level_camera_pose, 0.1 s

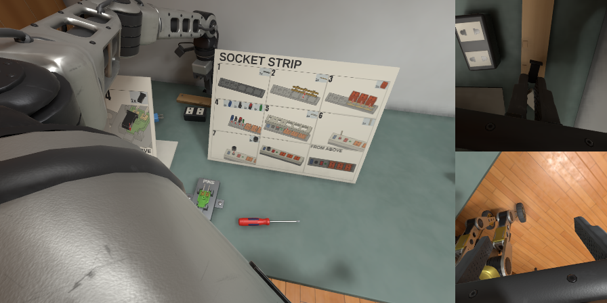R 411 189 -167, 0 100 0, 70 0 -72, 110. L -59 462 621, 4 100 -2, 40 0 92, 10. Base. Head 46 53. Camera 1329, 0 80 61, 100 0 0
R603547208500600500570500428110 L485615405504600498540500592010 B500500500 E500500

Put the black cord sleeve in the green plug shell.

L480609401503600497557500582007
